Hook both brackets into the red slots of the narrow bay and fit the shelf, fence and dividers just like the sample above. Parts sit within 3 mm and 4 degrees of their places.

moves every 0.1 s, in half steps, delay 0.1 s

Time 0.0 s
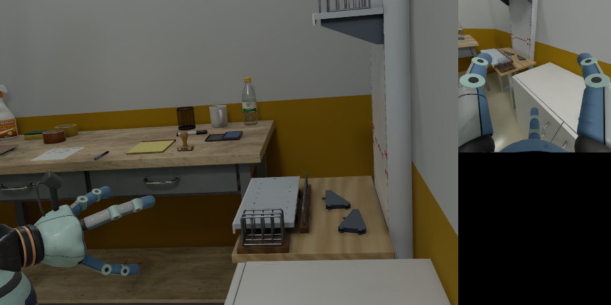C513 R453572465577507563554544428142t500418647i571541647m429541647e409483444

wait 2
B501502499
B502504498
B502506497
B503508497
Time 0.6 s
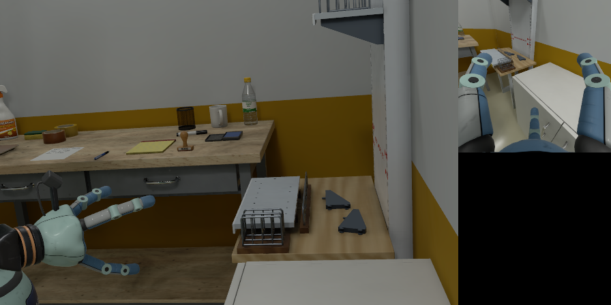C513 R453572466578507562554544428142t500418647i571541647m429541647e409483446

B504510496
B505512495
B506514493
B506516493
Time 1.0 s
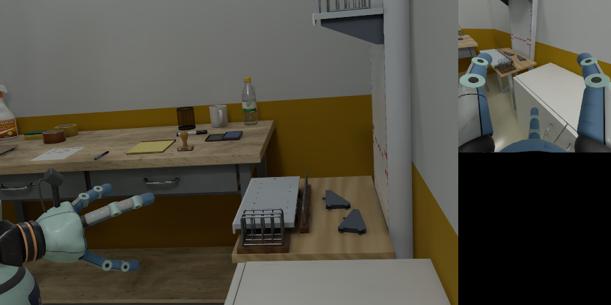C513 R453572471579507561552544427142t500418647i571541647m429541647e408483451

B507518492
B508519492
B509520491
B509522490
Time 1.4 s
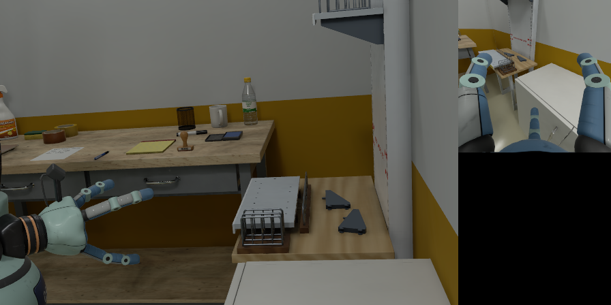C513 R452572478580507559551544426142t500418647i571541647m429541647e407483459

B510524489
B510526488
B511528488
B512528487
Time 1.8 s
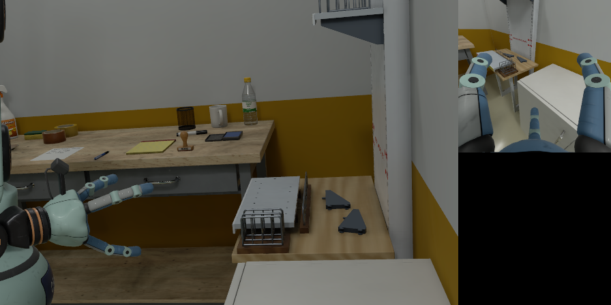C513 R451572487582507556548544424142t500418647i571541647m429541647e405483470

B513529487
B513531486
B513532486
B514533485
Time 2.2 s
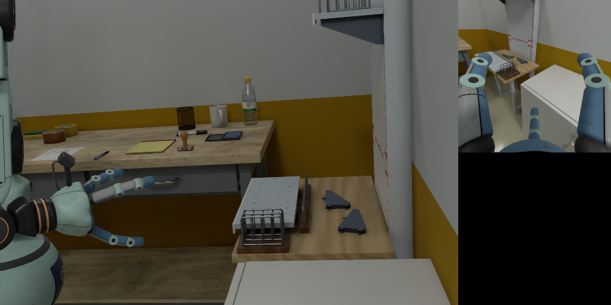C513 R451572499585507553545544422142t500418647i571541647m429541647e405483484

B514534485
B515536484
B515537483
B515537483
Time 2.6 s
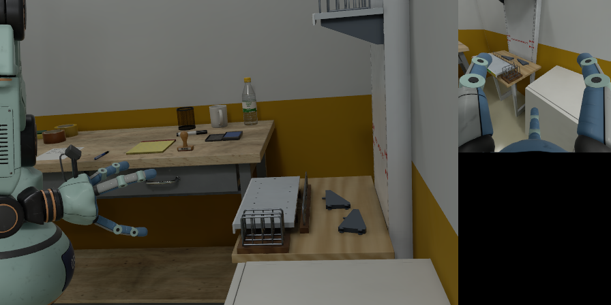C513 R451572514587507548540544420142t500418647i571541647m429541647e404483499

B516538483
B516538483
B517539482
B517539483
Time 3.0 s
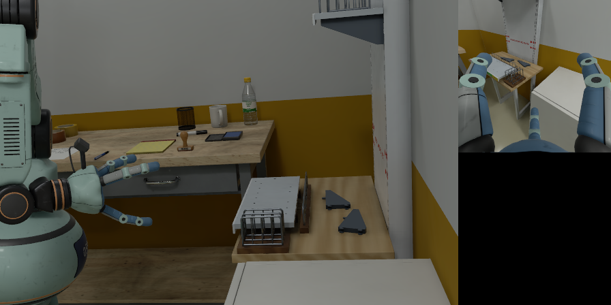C513 R452572527590507544537544418142t500418647i571541647m429541647e404483516

B517540482
B516541482
B517541482
B517540482
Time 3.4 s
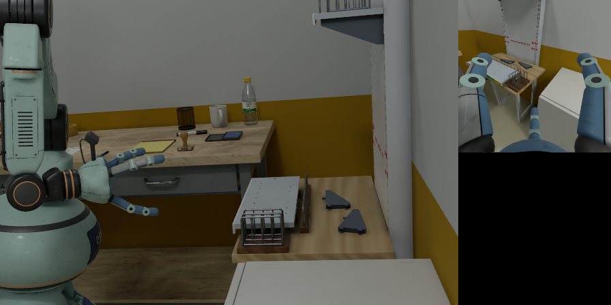C513 R454572544592507538532544416142t500418647i571541647m429541647e406483534

B517539482
B516539482
B516540482
B516540482
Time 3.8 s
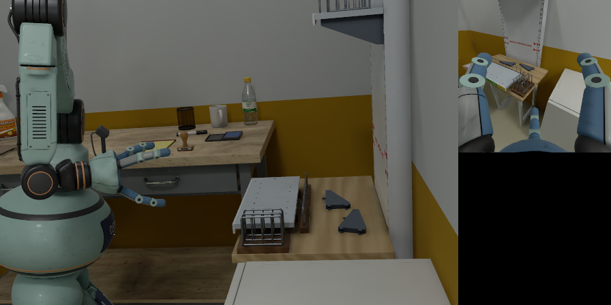C513 R456572558594507533527544414142t500418647i571541647m429541647e408483551

B517539483
B516538483
B516537483
B515537484
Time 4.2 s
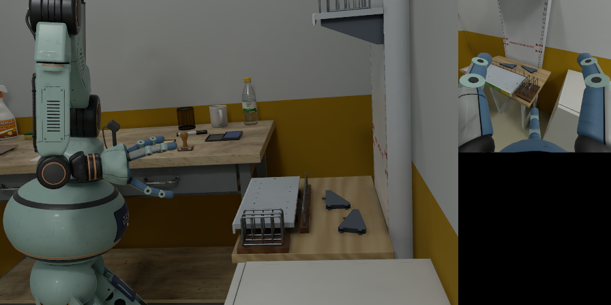C513 R460572570596507529523544413142t500418647i571541647m429541647e411483568

B515536484
B515535484
B514534484
B514533485
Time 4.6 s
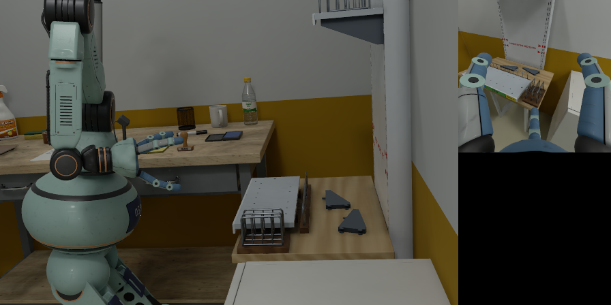C513 R464572585597507523518544412142t500418647i571541647m429541647e414483583

B513532486
B512530487
B512530487
B512529487
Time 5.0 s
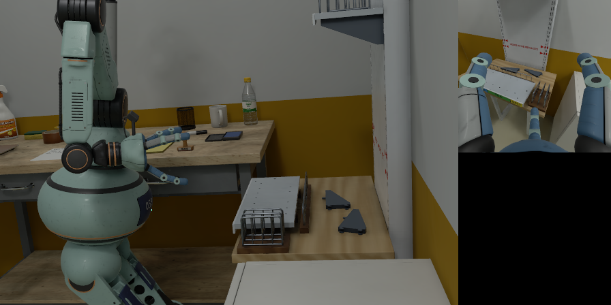C513 R467572596598507519514544411142t500418647i571541647m429541647e418483596

B511526488
B510524489
B510523490
B509522490
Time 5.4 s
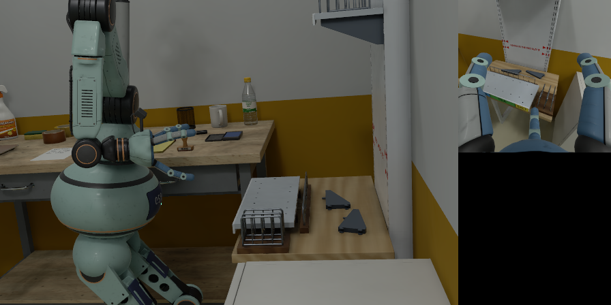C513 R471572604598507516511544411142t500418647i571541647m429541647e422483607

B508520491
B508519492
B507517493
B506515493
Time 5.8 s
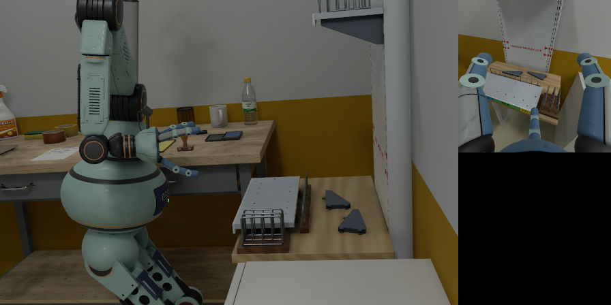C513 R473572610599507514509544411142t500418647i571541647m429541647e424483614

B505513494
B504511495
B504509496
B503507497
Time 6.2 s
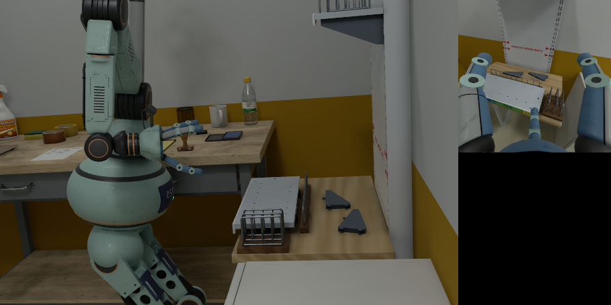C513 R475572614599507512508544411142t500418647i571541647m429541647e426483619

B502505498
hold
B500501499
hold
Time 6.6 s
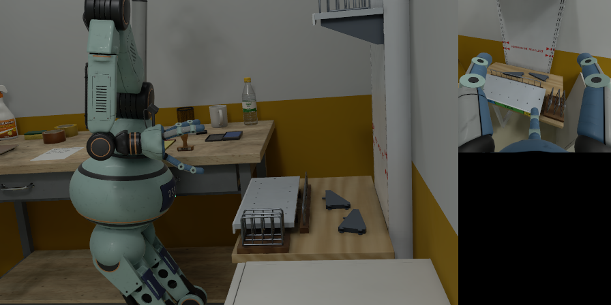C513 R475572615599507512508544411142t500418647i571541647m429541647e427483621

hold
hold
R518496502493500514500t500512500i490494500m510494500
R538492507486498530500
R558488515479498545500t500511500i491495500m509495500
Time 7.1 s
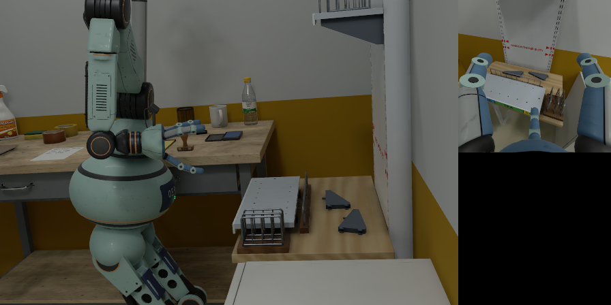C513 R478572615598515512505541409135t500424647i566538647m434538647e431476628

R571488518474498552500t500507499i491495499m509495499
R581492519474500552500t500506500i491495500m509495500
R589498523475502550500t500505500i491495500m509495500
R588510533479506545500t500506500i490494500m510494500
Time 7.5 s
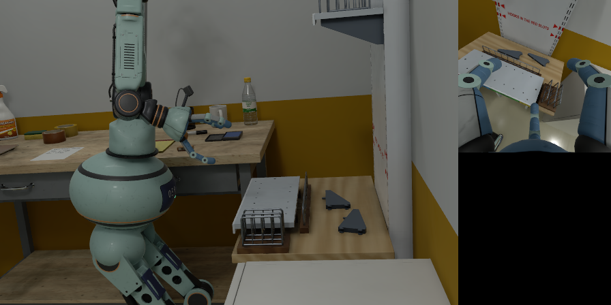C513 R496571619583556505492521403108t500435647i553531647m447531647e442462660

R585520543484508541500t500507500i490494500m510494500
R577530548491510537500t500508500i491495500m509495500
R569538548493512533500t500508500i496498500m504498500
R568542546491516530500t500508500i497498500m503498500
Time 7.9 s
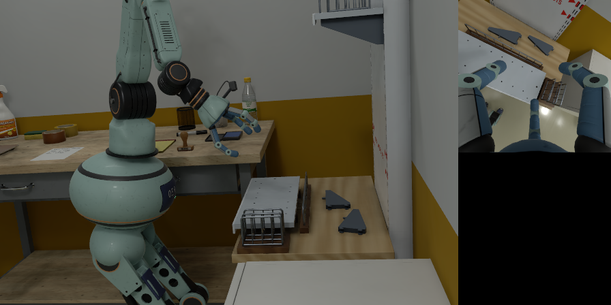C513 R510577627566575495482509402089t500443647i544525647m456525647e445459674

R569542543490518528500t500508500
R568544542490520528500t500504499i488493498m512493498
R562544541489520526500t500503500i499500500m501500500
R559540536487522520500i501501500m499501500
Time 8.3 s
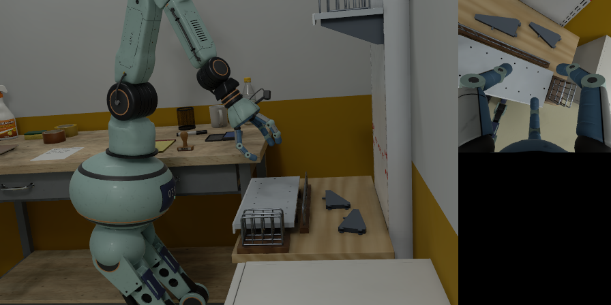C513 R525587636547586481468496405074t500451646i538522646m462522646e455462675

R558530527484522513500
R557526522482522509500
R565534527479526511500
R576550536475536514500
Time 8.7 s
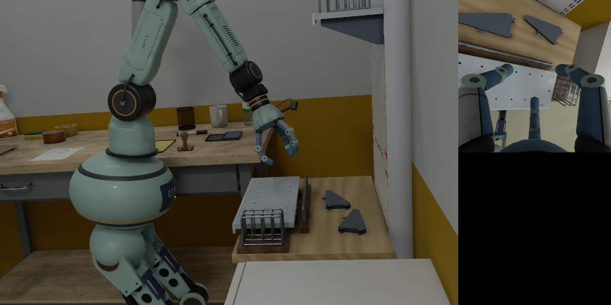C513 R538594641532587463453481414079t500452647i541524647m459524647e472470677

R583560544470544512500
R583564544467548507500
R576562539468548502500
R567562533469546496500
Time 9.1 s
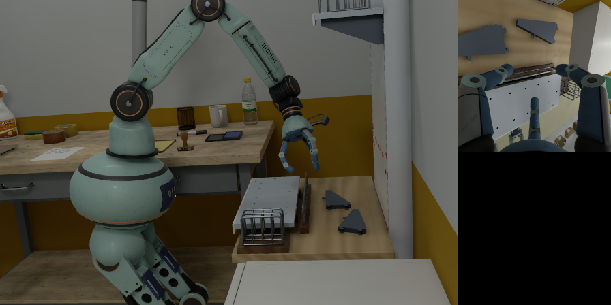C513 R555606650509577437430460441079t500452647i541524647m459524647e499494688

R562562529472544490500
R558562527474542486500
R550554522478538488500
R539542515483528489500
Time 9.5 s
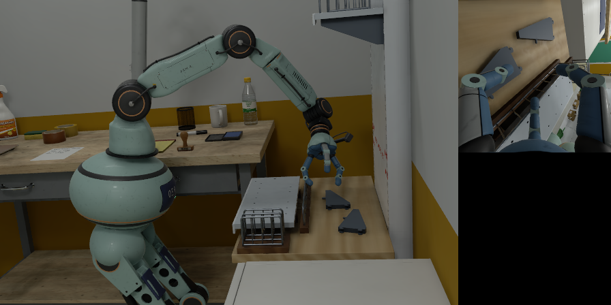C513 R569621656487562423412457480079t500452647i541524647m459524647e513524696

R525526510490516492500
R509510503495506496500
R503502501
hold
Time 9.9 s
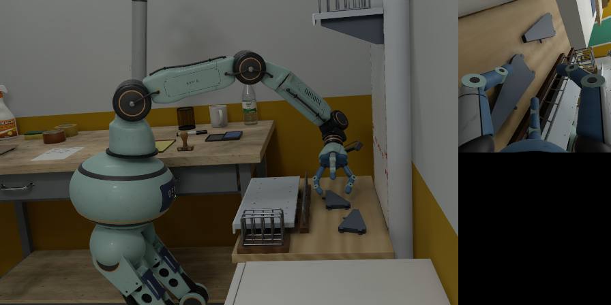C513 R572624657483559421409460490079t500452647i541524647m459524647e515534698

hold
R502518496
R504534495
R502536496
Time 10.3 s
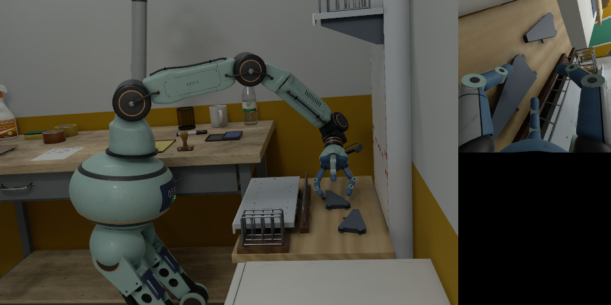C513 R572629657483559421409459490079t500452647i541524647m459524647e516537697

R502528499499498498500
R500516500
R500506500
hold
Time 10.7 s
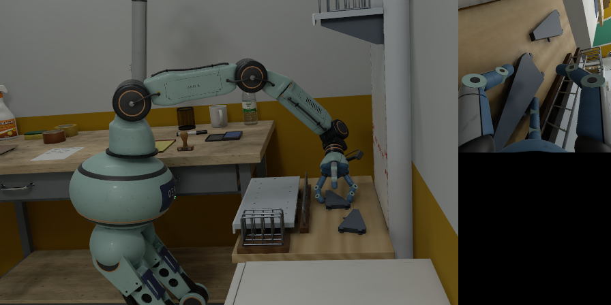C513 R573631657484558420409461489078t500453647i541524647m459524647e516540698

Rt500506500i495497500m505497500
Rt500512500i490494500m510494500
Rt500512500i490494500m510494500
Rt500507500i490494500m510494500
Rt500503499i497498499m505495499
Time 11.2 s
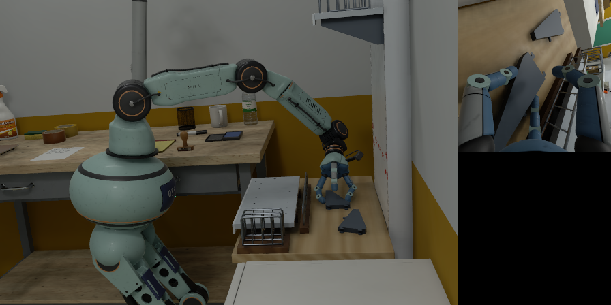C513 R573632657484558420409460489063t500461647i533519647m464522647e516540698

Rt500508497i493496497m512491496
Rt500513496i489493495m516488494
Ri490494496
R500500500t500516496i490494497m516487495
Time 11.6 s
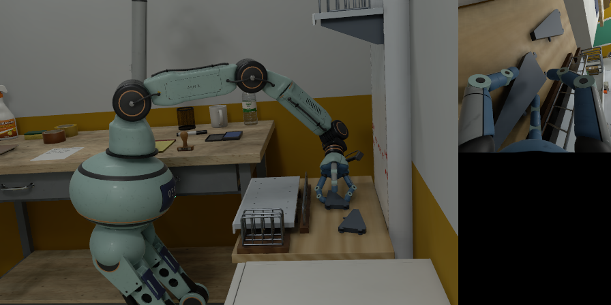C513 R573632657484558420409460489051t500463646i523513643m469521646e516540697

Rt500516496m514485495
R500502500m513484495
Rm513483495
hold
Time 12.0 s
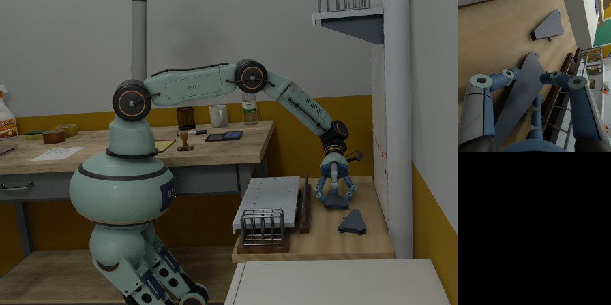C513 R573632657484558420409460489045t500464646i516509641m470523646e516541697

Rm513481494
hold
hold
R494472502
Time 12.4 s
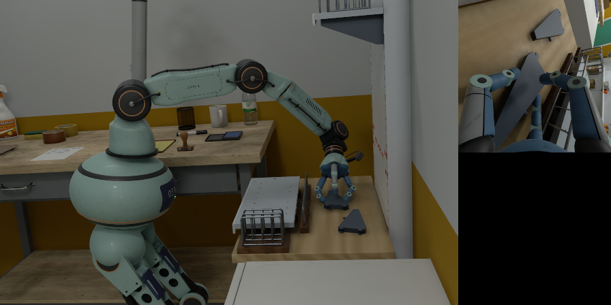C513 R573632657484558420409460489044t500464646i516509641m470522646e516540697

R488444503
R488430508499494506500
R492428513498486511500i501500501m513481494
R500436522493476519500
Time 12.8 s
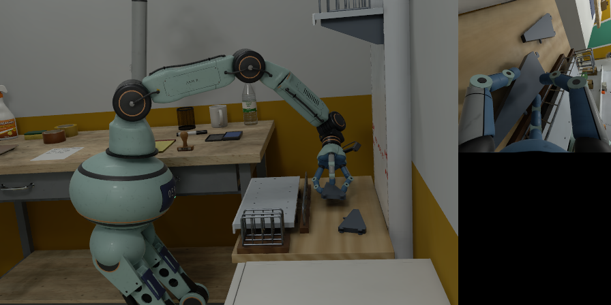C513 R570621658485558420411458486045t500464646i515509641m469522646e514527698

R506446527489464526500
R511452536486454533500
R513454539482450538500
R516458542478448540500m513481494
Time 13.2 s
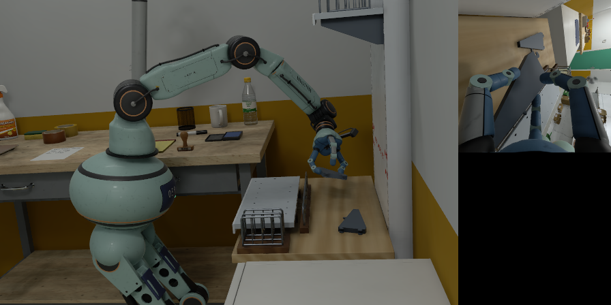C513 R572608664499548413429438467045t500464646i517509642m469521646e510519705

R516460547477448541500
R517462548473450544500
R517468548472450545500
R517472548471452543500
